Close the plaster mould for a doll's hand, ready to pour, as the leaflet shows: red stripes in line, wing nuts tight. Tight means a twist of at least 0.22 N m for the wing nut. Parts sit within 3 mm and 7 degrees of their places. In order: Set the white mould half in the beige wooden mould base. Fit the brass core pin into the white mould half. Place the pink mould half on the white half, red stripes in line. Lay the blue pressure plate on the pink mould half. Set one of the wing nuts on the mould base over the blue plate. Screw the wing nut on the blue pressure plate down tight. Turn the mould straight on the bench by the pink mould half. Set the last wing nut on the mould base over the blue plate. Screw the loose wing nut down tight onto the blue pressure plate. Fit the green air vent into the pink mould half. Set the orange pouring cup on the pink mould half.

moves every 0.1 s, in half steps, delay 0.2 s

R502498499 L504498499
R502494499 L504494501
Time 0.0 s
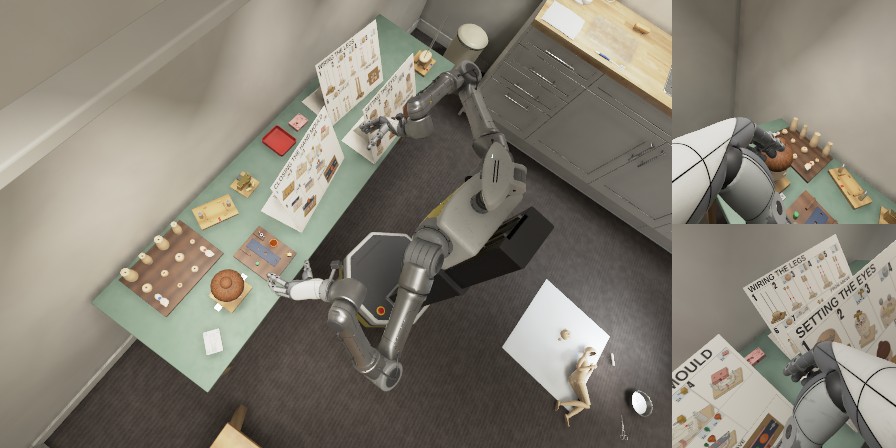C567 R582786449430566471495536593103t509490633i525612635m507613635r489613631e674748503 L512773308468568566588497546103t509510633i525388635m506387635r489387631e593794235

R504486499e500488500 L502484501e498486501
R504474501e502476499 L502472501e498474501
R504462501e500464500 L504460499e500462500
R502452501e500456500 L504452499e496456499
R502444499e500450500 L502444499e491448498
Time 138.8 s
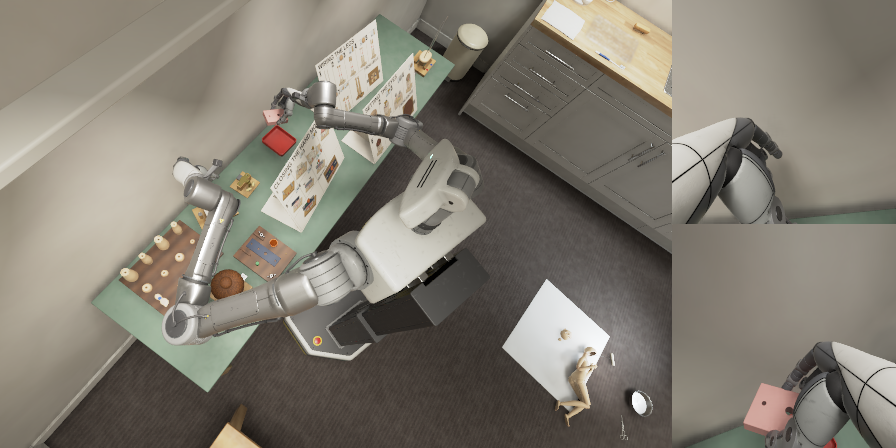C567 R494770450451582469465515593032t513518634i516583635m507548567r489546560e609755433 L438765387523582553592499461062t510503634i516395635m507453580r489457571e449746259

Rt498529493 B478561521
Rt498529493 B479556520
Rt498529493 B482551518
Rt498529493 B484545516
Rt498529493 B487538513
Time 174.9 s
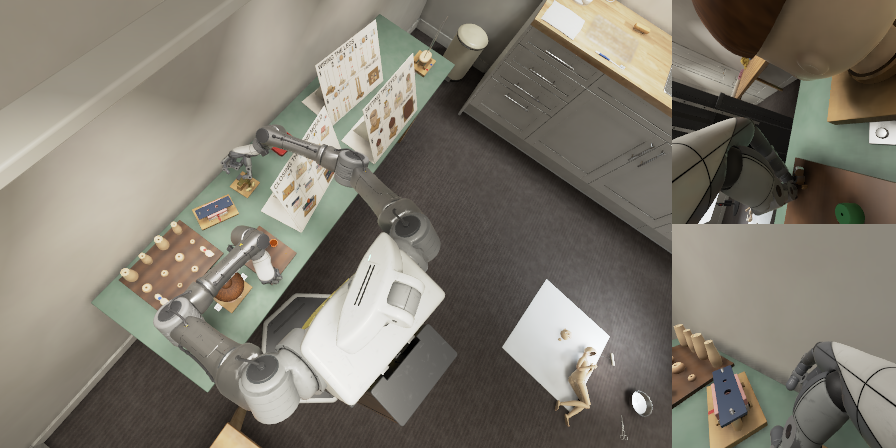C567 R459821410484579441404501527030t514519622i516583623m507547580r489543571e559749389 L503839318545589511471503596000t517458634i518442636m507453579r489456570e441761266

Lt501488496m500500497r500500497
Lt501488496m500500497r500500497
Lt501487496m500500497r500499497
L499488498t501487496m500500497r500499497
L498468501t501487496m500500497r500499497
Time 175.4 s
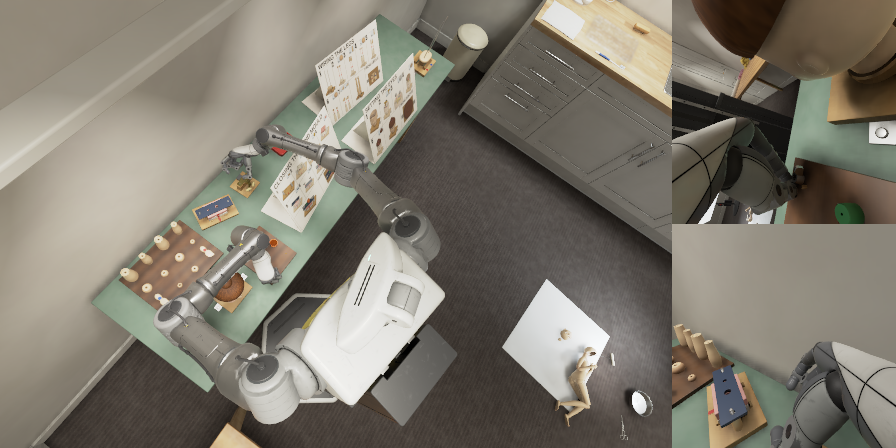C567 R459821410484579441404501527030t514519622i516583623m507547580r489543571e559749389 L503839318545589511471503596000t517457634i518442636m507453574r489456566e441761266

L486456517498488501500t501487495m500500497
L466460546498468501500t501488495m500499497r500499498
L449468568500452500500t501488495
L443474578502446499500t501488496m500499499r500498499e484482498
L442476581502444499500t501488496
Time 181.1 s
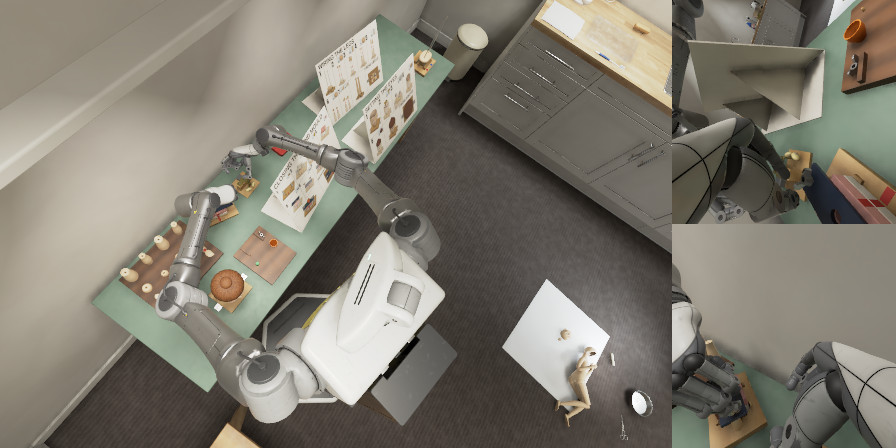C567 R459821410484579441404501527030t514519622i516583623m507547580r489543571e559749389 L452823390488587548406506466006t516465635i517433635m507453580r489457571e442755277

hold
hold
hold
L502496495
hold
hold
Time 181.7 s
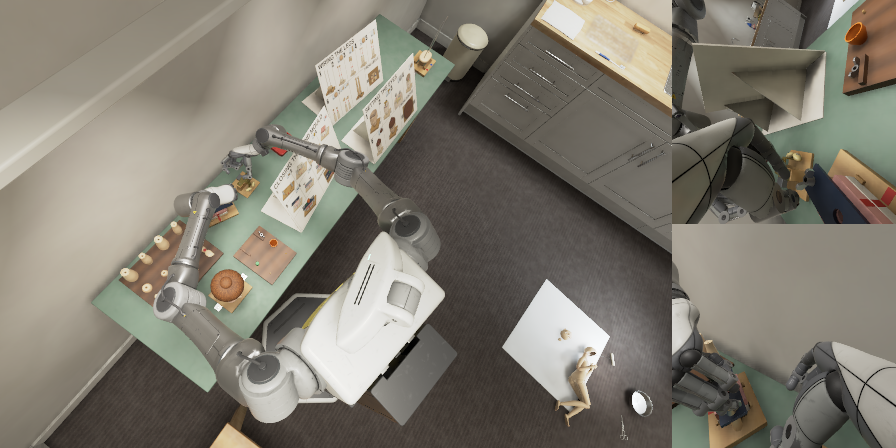C567 R459821410484579441404501527030t514519622i516583623m507547580r489543571e559749389 L451823390488587548406506466006t516465635i517433635m506453580r489457571e441754276

hold
R502488495
R502480495
R501478497
R501480497
R501486497
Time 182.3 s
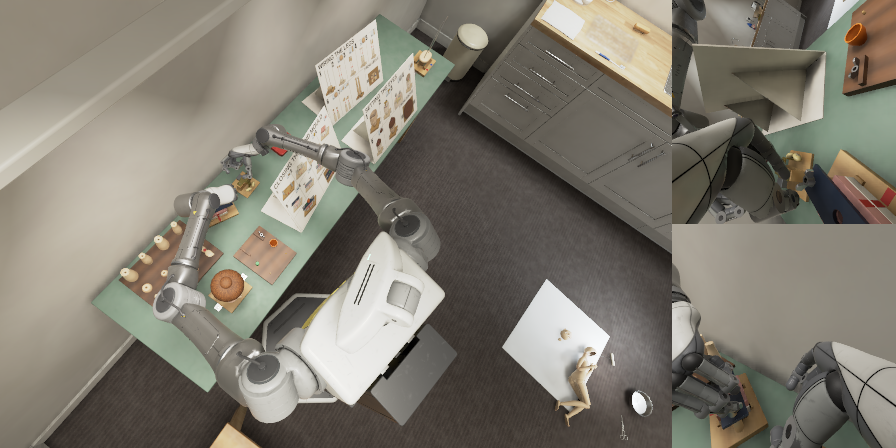C567 R459819410484579441404501526030t514519622i516583623m507547580r489543571e560749390 L452823390488587548406506466006t516465635i517433635m506453580r489457571e441754276

hold
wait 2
Rt499498503i499503504
Rt498490509i499513510
Rt496480512i500522511
Rt495477508i501523506
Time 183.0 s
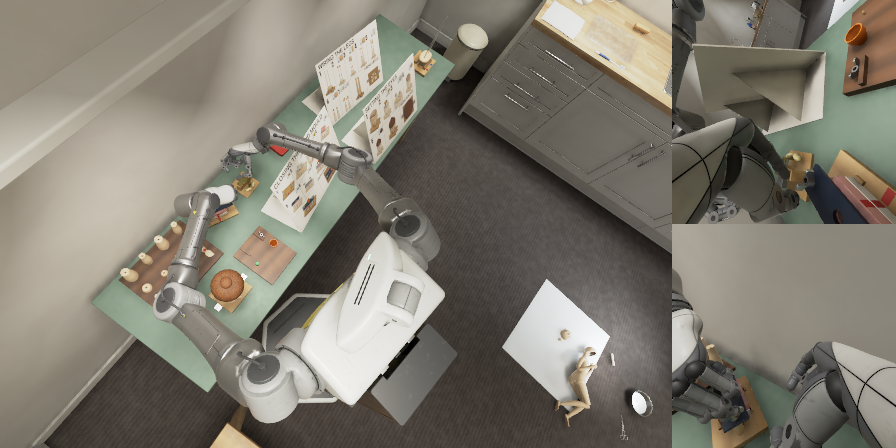C567 R459817410484579441404501527030t514518623i516584624m507547580r489543571e561748391 L452823390488587548406506466006t516465635i517433635m506453580r489457571e441754276

Rt497482502i502512502
Ri501506500
Rt499496499
hold
Rt500502500i499498500 L501496497499498498500t501497500i500502500
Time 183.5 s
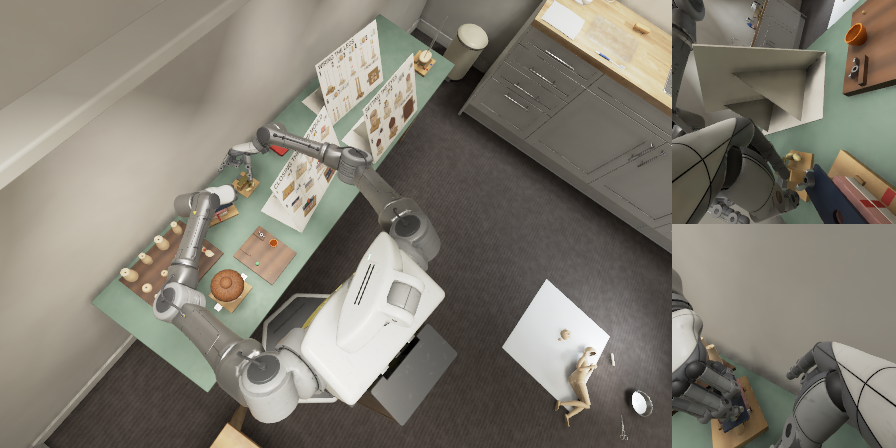C567 R459817410484579441404501527071t509492634i517611635m507547580r489543571e561748391 L452823390488587548406506466006t516465635i517433635m506453580r489457571e441754276

Rt501506501i500495501 L496490495497492493500t501495500i501505500
Rt502509500i500493500 L492484492491484484500t500498500i500501500
Rt502510500i500494499 L484486489485472472500t501494498i501505498m500500499r500500499
R500492496t502510500i500495499 L480492489481462462500t500499500i500501500m501500500r500500501
R499474494504502498500t502510500i500494499 L475498487479456457500t500496499i500503500r500499500
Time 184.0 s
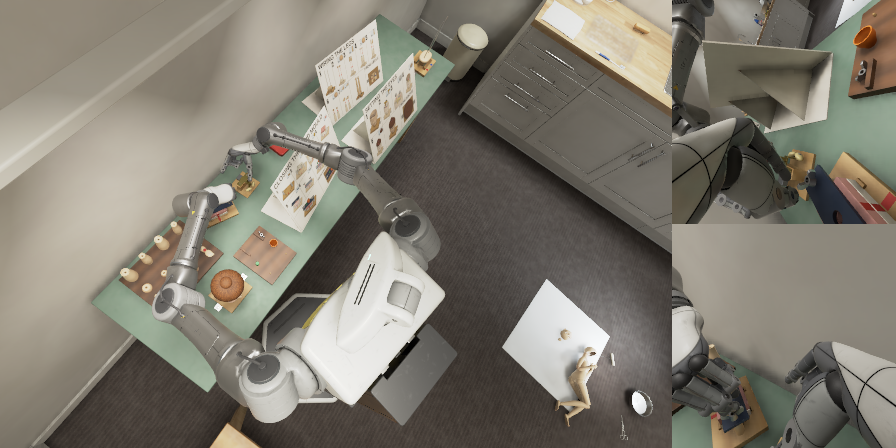C567 R459817410484579441404501527062t510496634i516603637m507547580r489543571e561748391 L451821389490589545409510460001t516462635i517436636m506453580r489457571e440754275

R499456487507508497500t502510500i500492500 L473500488478456455500t500493498i500506498m500500498r500500498
R499456472517518488500t502511500i500490500e549468533 L476500486480460459500t501488496i502511496m500500496r500500497
R496466451523528483500t502511500i500490500 L479500487481462462500t500503501i500498501m500500501r500500501
R491476434527532482500t502510501i500490500 L479500487483464466500m500500502r500500502
R487484425527536482500t502509500i500489500 L479502487482464464500
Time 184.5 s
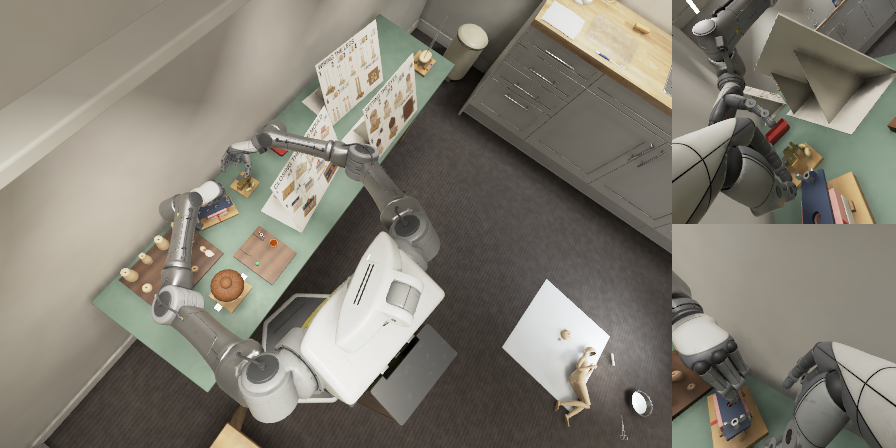C567 R458811408484583447406503533040t512512634i516591636m507547580r489543571e569745395 L445821386512595528437529428000t518455633i518442634m507453578r489456569e440755274

R483492427530540478500t500499500i500498500 L477504488482464464500
R482504425533544477500t500509498i501487498m500500499r500500498 L475506487480460461500t500501500e499496503
R479516422539548474500t500498500i500497500m500500501r500500501 L474506485479458457500
R481536423537546475500t500502500i499497500m500500501r500500501 L471508484478454455500
R483552431533540477500t500502500i500497500m500500501r500500501 L472510482476454456500
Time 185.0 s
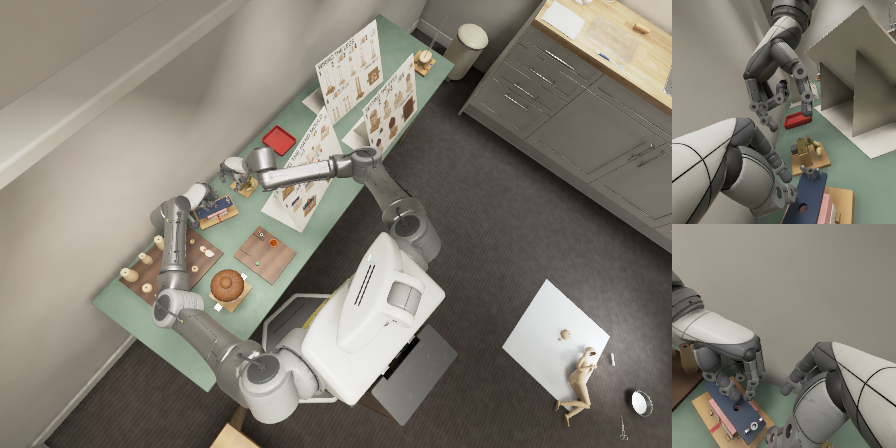C567 R455808392488596475422507563024t514522634i517579635m507547580r489543571e570750392 L440823383536591520475530408000t517460634i518438636m507453580r489456571e440755273

R491560454523526483500t501517496i502483495m500500497r500500497 L475510483477456458500
R497554477513512490500t500501500i500501500m500501500r500500499e459520461 L477510484480460461500
R503536497i499506501 L486516489485470472500
R503514501m500500502r500500502 L496522495491484484500
Rr500500501 L501526497
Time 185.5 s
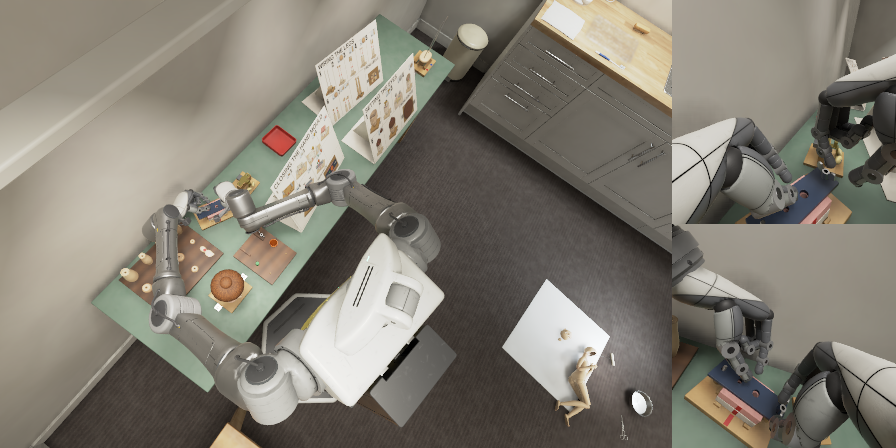C567 R452820380500600500444500583006t516534632i518565633m507547578r489543570e554761377 L434825380562575522522511403000t517460634i518438636m507453580r489456571e439757270

L504524498500498500500
L505514498
hold
L502504495t500502501
Lt499503501
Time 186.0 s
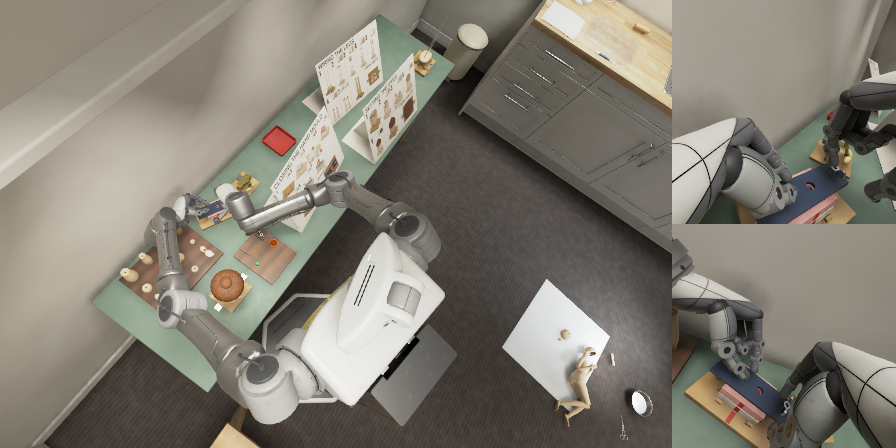C567 R452822380500600501444500583019t514525634i516575635m507547580r489543571e554762376 L433830380566571524530505405000t517459634i518438636m507453580r489456571e442758273

L503504497t499504501
hold
Lt499505501
R502500499
R501500502
Lt499505502
R500500500 Lt499506502
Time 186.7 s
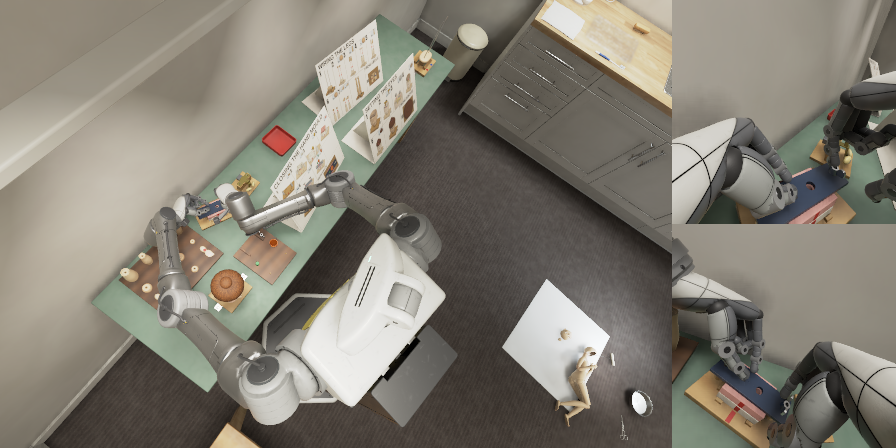C567 R452822380500600501444500583019t514525634i516575635m507547580r489543571e554762376 L433830380566571524530505405000t517459634i518438636m507453580r489456571e443757274

hold
hold
L504508494
L504512494t499507501
L504514494
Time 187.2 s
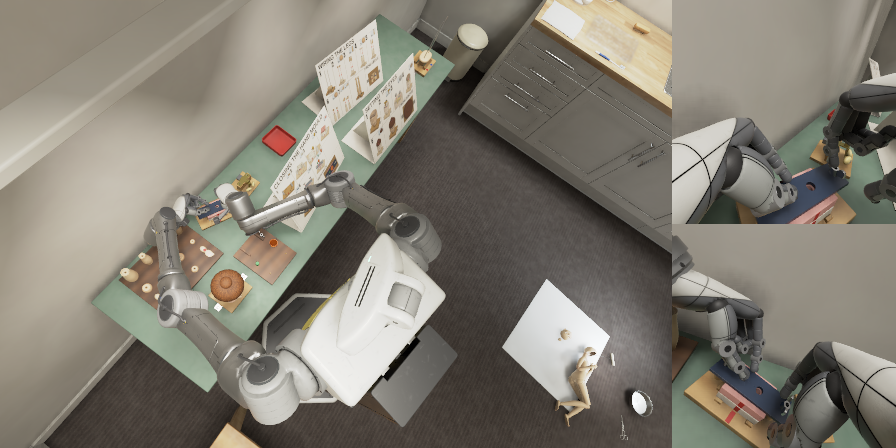C567 R452823380500600501444500583019t514525634i516575635m507547580r489543571e553762376 L433830380566571524530505405000t517459634i518438636m507453580r489456571e443757274

L504516494
L504516494t499508502
hold
Lt498509503
hold
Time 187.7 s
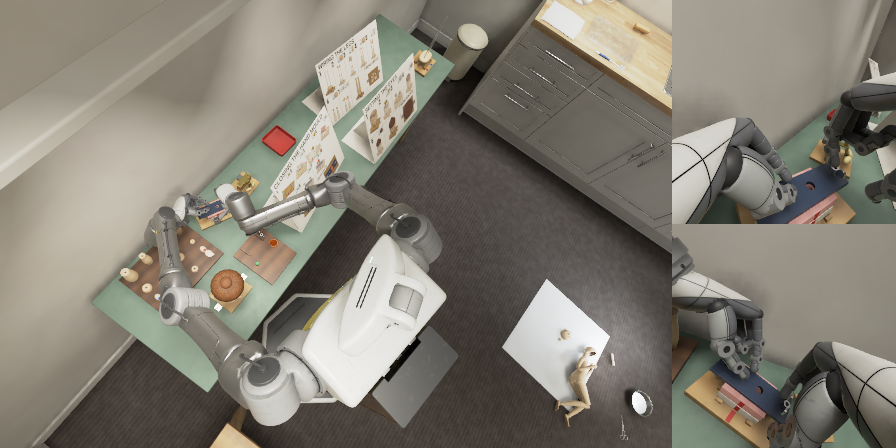C567 R452823380500600501444500583019t514525634i516575635m507547580r489543571e553762376 L433830380566571524530505405000t517459634i518438636m507453580r489456571e443757276

hold
R496510506498502501500 L504518494t498510502
R495522513
R495524518 Lt498511502
R497520519
R504512524 Lt498511502
R513504529
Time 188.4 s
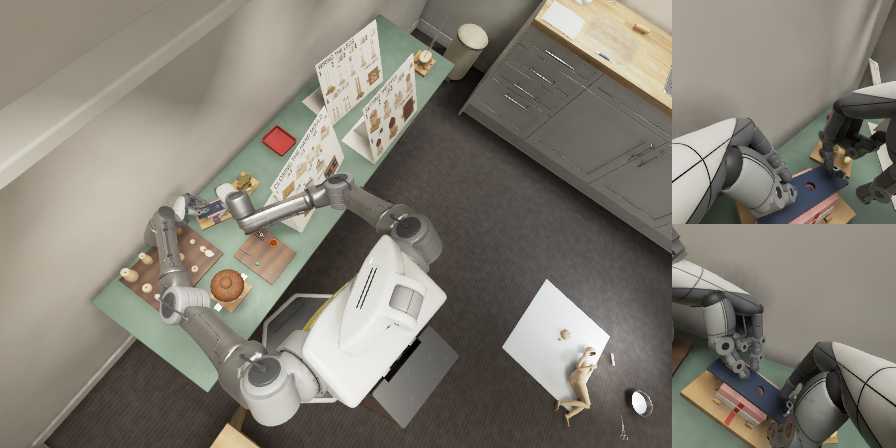C567 R451826382500600500445500583019t514525634i516575635m507547580r489543571e553762375 L433830380566571524530505405000t517459634i518438636m507453580r489456571e444756276

R522500525 Lt498511502
R529500516
R535500504e531500515
R535500489i499501500 Lt498511503
R527502477 Lt498512503
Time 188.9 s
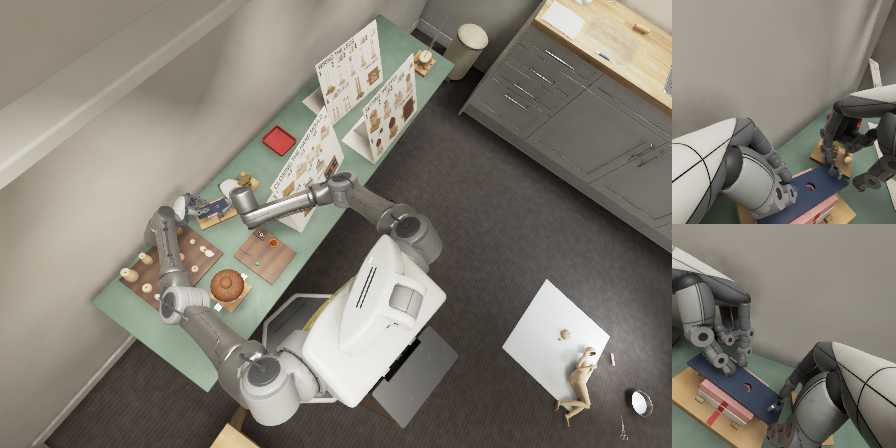C567 R455827387500600500444500583019t514525634i517575635m507547580r489543571e557762377 L433830380566571524530505405000t517460634i518438636m507453580r489456571e444756276

R514502468i499497500
R498500466 L505516491
R485500467i501494499
R473500475i501493499
R465500485i502492499
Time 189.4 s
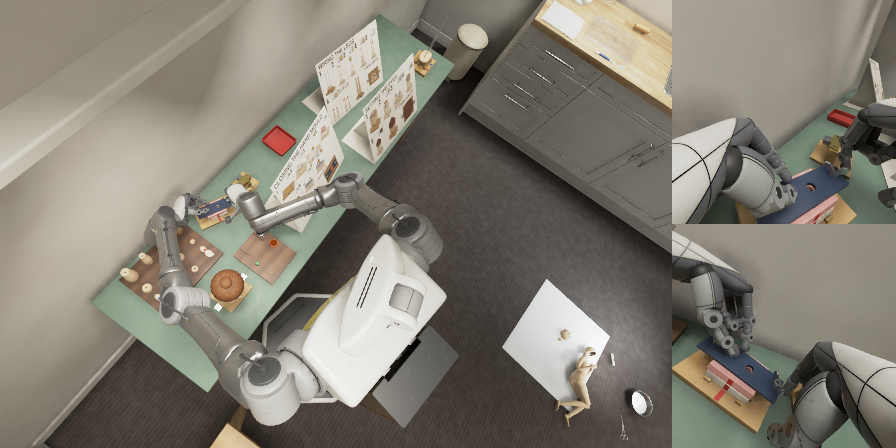C567 R460828382500600500445500583022t514525634i515580636m507547580r489543571e561764377 L433830380566571524530505405000t517460634i518438636m507453580r489456571e443757276

R462498497 Lt498512502
R463498510i501495500e466486498
R475500527e476484506 L506518493t498513502
R489500535i500504501e489486509 L504518494
R505500537i500507501
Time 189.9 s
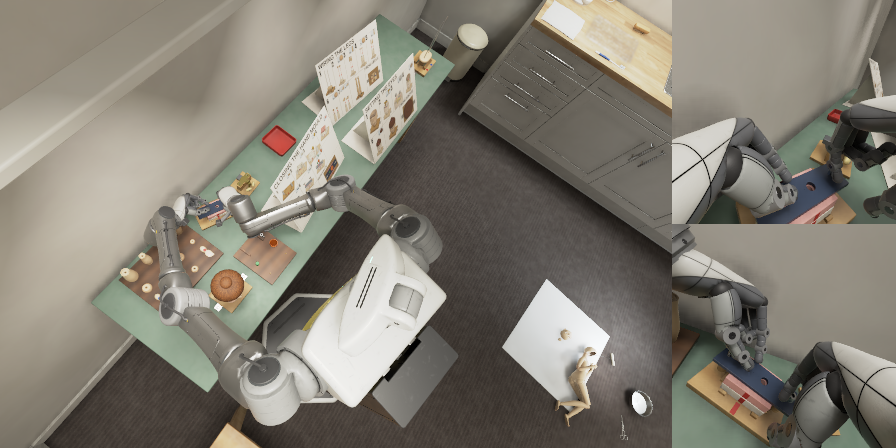C567 R453828380500600500445500583016t514525634i517569634m507547580r489543571e554764374 L433830380566571524530505405000t517459634i518438636m507453580r489456571e443757276

R519500533i499508501 Lt498514503
R528502523i499509501
R533502511i498508501
R536502497i498506500
R532500484
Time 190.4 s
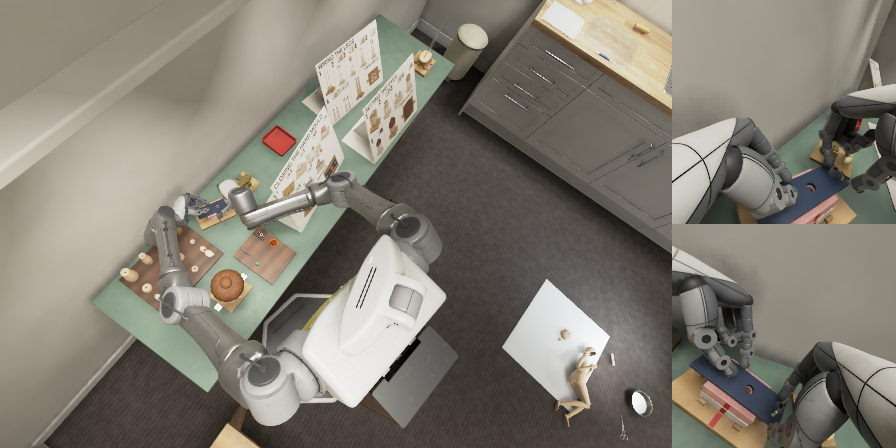C567 R454827387500600500444500583018t514525634i517574635m507547580r489543571e555762377 L433830380566571524530505405000t517460634i518438636m507453580r489456571e444756276

R521502473i499499500
R507502466i500496500
R491500465i500493500e485504491 L505516491
R479502468i501491499e473500488
R469500479i501491499
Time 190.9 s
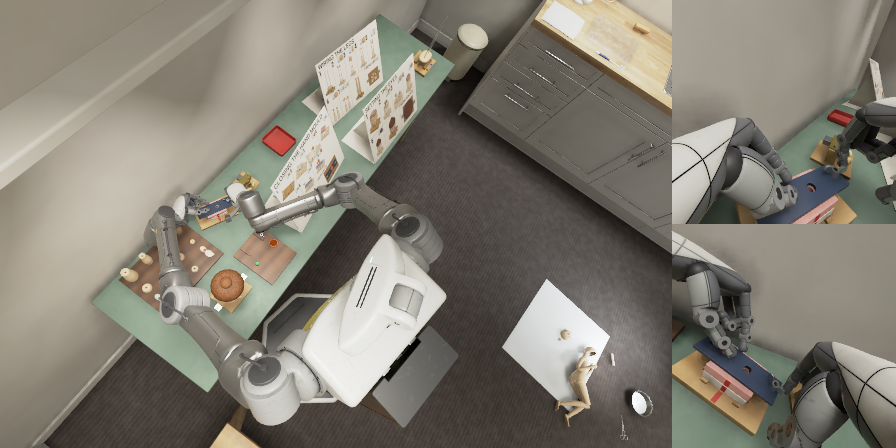C567 R460828383500600500445500583023t514525634i515583636m507547580r489543571e561765377 L433830380566571524530505405000t517461634i518438636m507453580r489456571e443756276

R463500490i501492499
R462498504i501493499
R468500516i501497500 L505518491
R481500530i500502501 Lt498513502
R495500537i500505501
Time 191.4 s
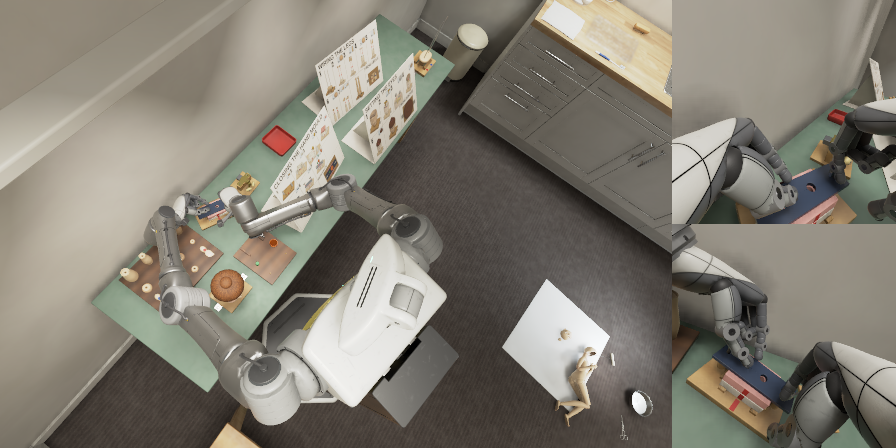C567 R454828379500600500445500583017t514525634i516570634m507547580r489543571e554764374 L433830380566571524530505405000t517460634i518438636m507453580r489456571e443757276

R512500536i500507501
R524500529i499508501
R533502516i499508501
R537502505i498507501e533500516
R535502489i498504501
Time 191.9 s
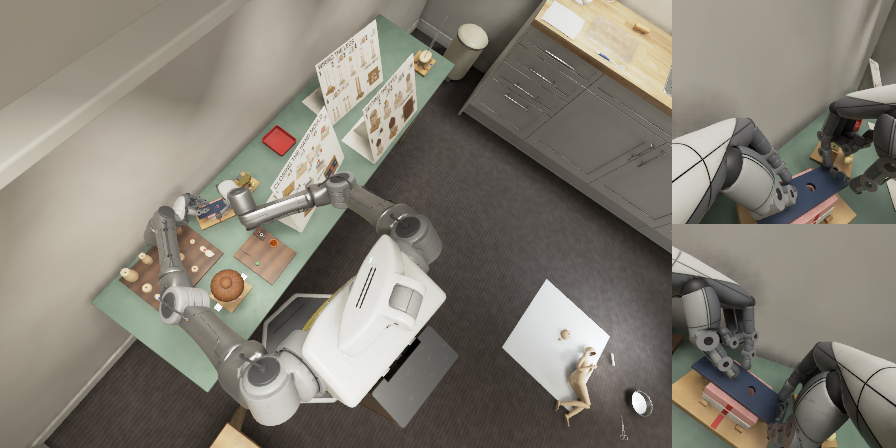C567 R453828386500600500444500583017t514525634i518571635m507547580r489543571e555762376 L433830380566571524530505405000t517460634i518438636m507453580r489456571e444757276

R528502479
R514502468i499498500 Lt498512503
R500502465i500495499
R485500467i501493499
R473500475i501492499
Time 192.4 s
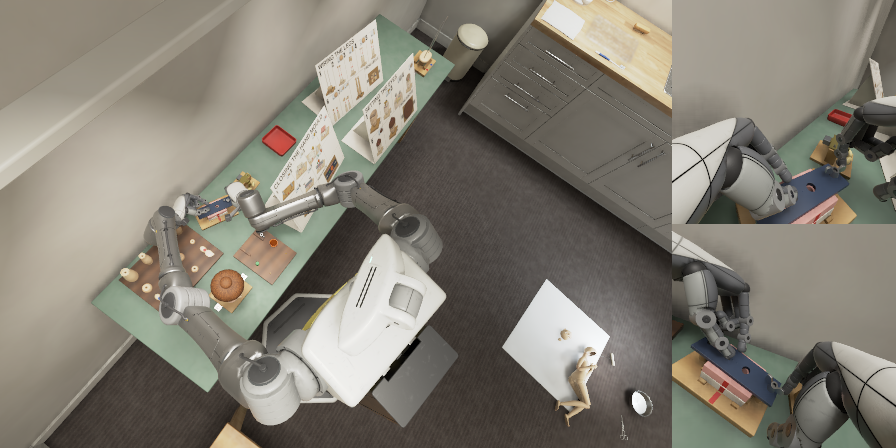C567 R460828384500600500445500583023t514525634i515583636m507547580r489543571e561764378 L433830380566571524530505405000t517461634i518438636m507453580r489456571e443757276

R466500487i502492499
R459500496i502493499
R462500508i502494499e466486498
R473500523
R489500535i500503501
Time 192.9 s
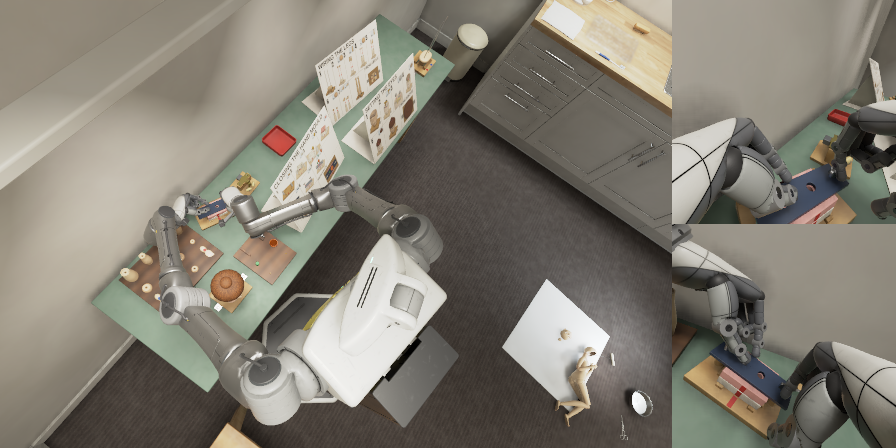C567 R455828379500600500445500584018t514525634i516572635m507547580r489543571e555765374 L433830380566571524530505405000t517460634i518438636m507453580r489456571e443757276

R504500538i499505501
R519500533i499507501
R528500525i498508501
R535502511i498507501
R537502499i498505501
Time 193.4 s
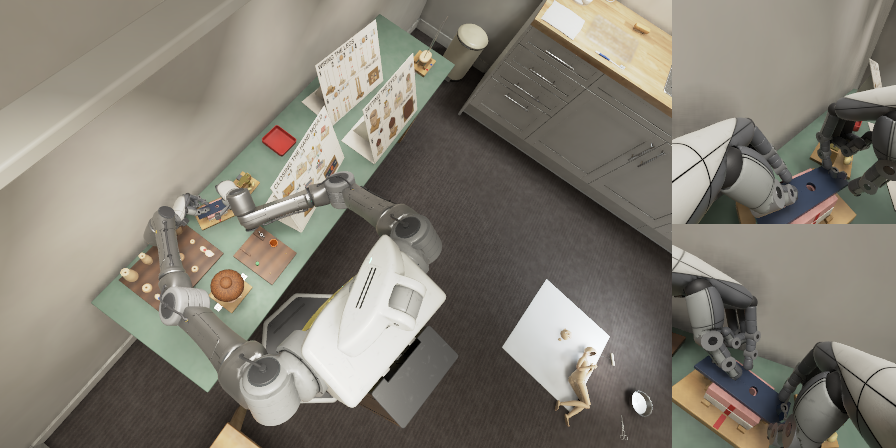C567 R452828386500600500444500583017t514525634i518570634m507547580r489543571e554762376 L433830380566571524530505405000t517460634i518438636m507453580r489456571e443757276

R531502482
R521502473e513506499
R506502464i500496500e498504495 Lt498513502
R492502466i500495500
R478500470i501493499
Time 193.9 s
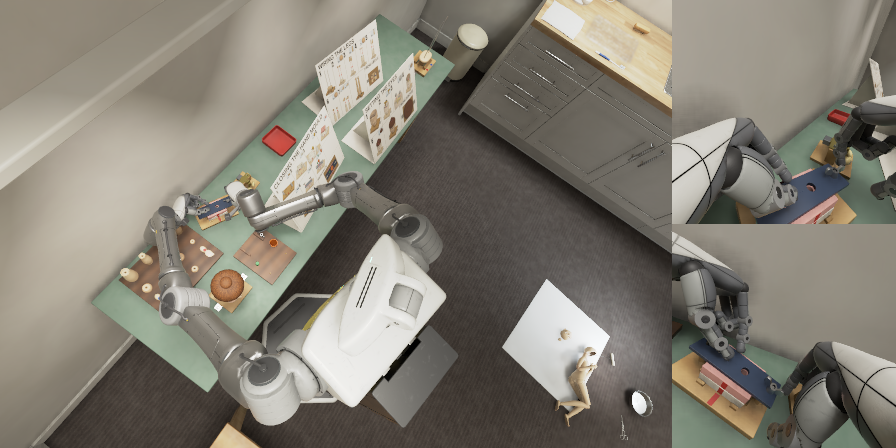C567 R460828384500600500445500583022t514525634i515581636m507547580r489543571e561764378 L433830380566571524530505405000t517460634i518438636m507453580r489456571e443757276

R469500479i501492499
R463500490i502492499
R460500503 Lt498512502
R468500516i501496500
R481500530i500502500
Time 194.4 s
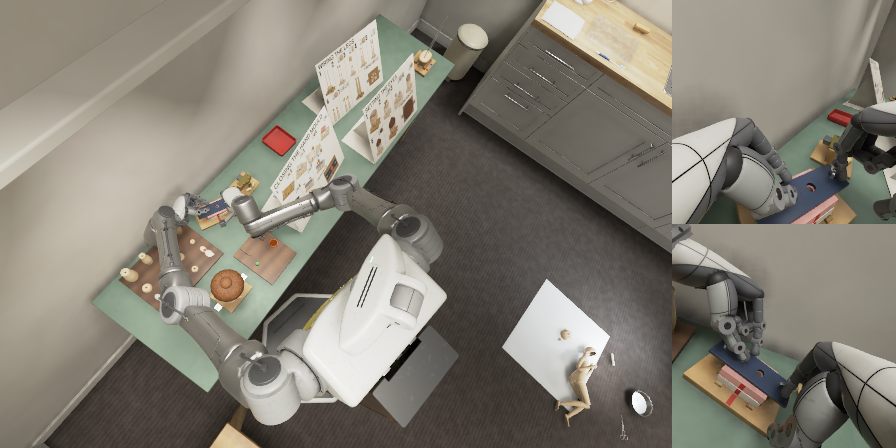C567 R456828379500600500445500584019t514525634i516575635m507547580r489543571e556765375 L433830380566571524530505405000t517460634i518438636m507453580r489456571e443756276

R498500536i500504501
R509500531i499507501
R505498511i499508501
R496498491i498509501 Lt498512503
R494498485i499507501
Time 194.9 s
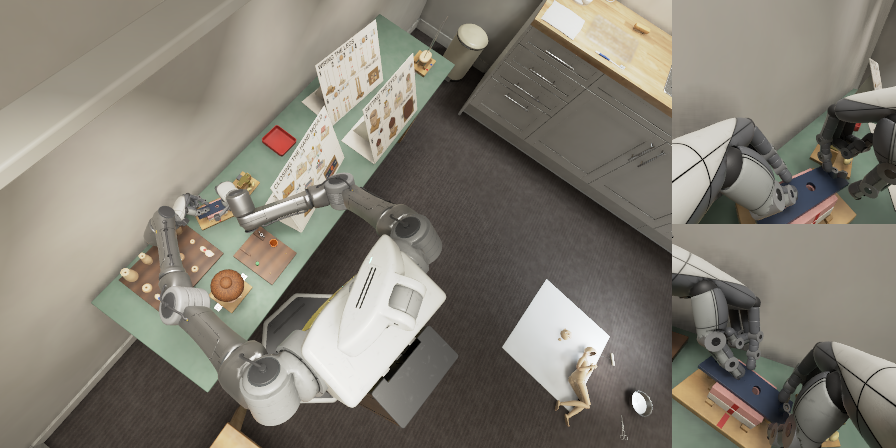C567 R452828384500600500445500583016t514525634i518568634m507547580r489543571e553763375 L433830380566571524530505405000t517460634i518438636m507453580r489456571e444757276

Ri499502500
Ri500499500
Ri500498500
hold
hold
R500502500e495494504
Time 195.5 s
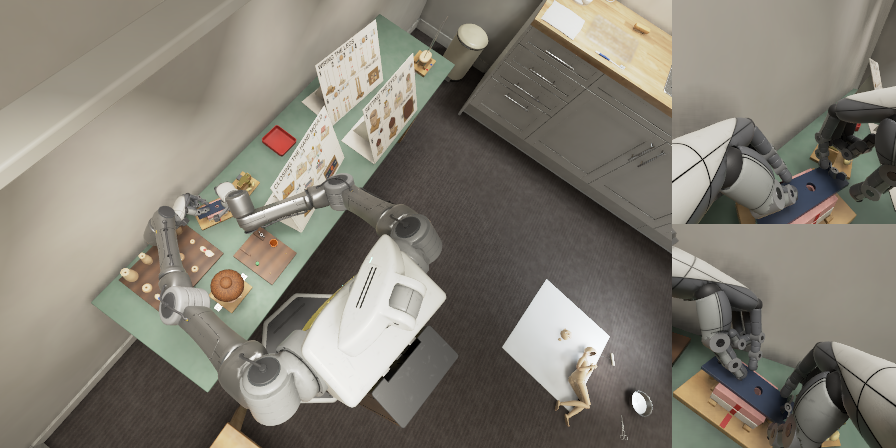C567 R451828383500600500445500583020t514525634i516576636m507547580r489543571e553763374 L433830380566571524530505405000t517460634i518438636m507453580r489456571e443757276

hold
hold
hold
R500484500
R500470496
R504476485
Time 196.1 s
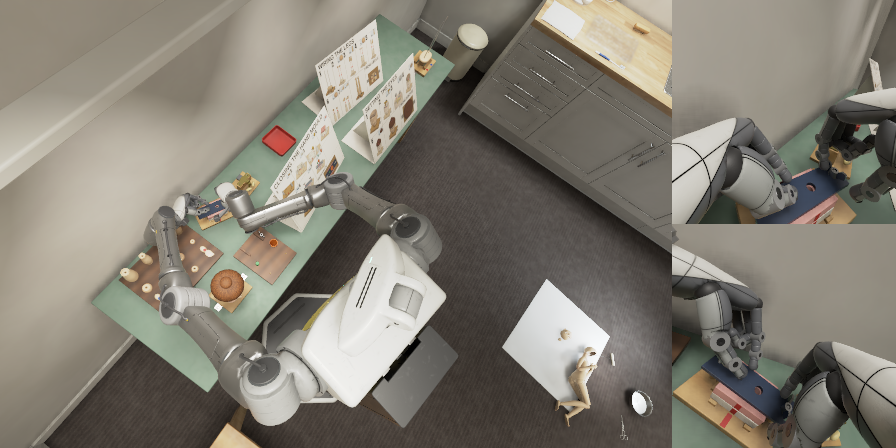C567 R451828383500600500445500583020t514525634i516576636m507547580r489543571e553762375 L433830380566571524530505405000t517460634i518438636m507453580r489456571e443757276

R507490475
R505498481
hold
hold
hold
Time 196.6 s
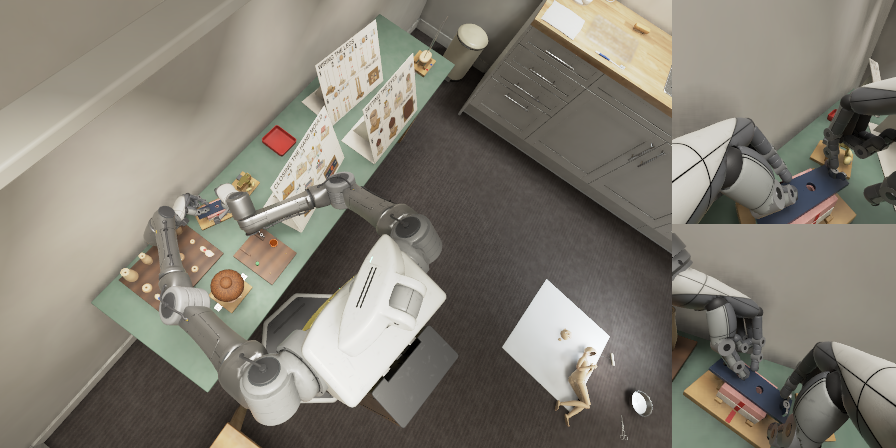C567 R452823380500600500445500583020t514525634i516576636m507547580r489543571e554763375 L433830380566571524530505405000t517460634i518438636m507453580r489456571e443757276

R499510503
R498518505
R496520511
R494518516498500501500
R497512523
R503504527
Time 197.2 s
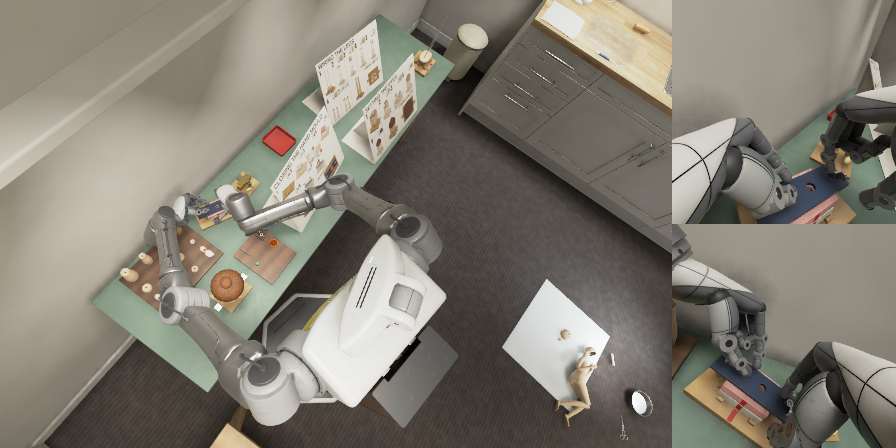C567 R452826381500600500445500583020t514525634i516576636m507547580r489543571e553763375 L433830380566571524530505405000t517460634i518438636m507453580r489456571e443757276

R512500527500500500500
R521500523e516492517
R528500514
R532500508
R533502496
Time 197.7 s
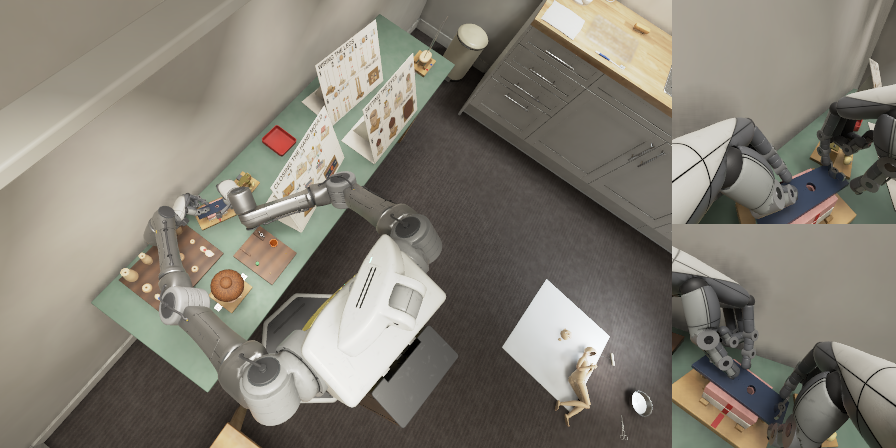C567 R453828386500600499444501583019t514525634i517575636m507547580r489543571e555762377 L433830380566571524530505405000t517460634i518438636m507453580r489456571e443757276

R533502490
R527504482i498494499
R521504478i497488498
R510504474i497482497
R502504475i497476497
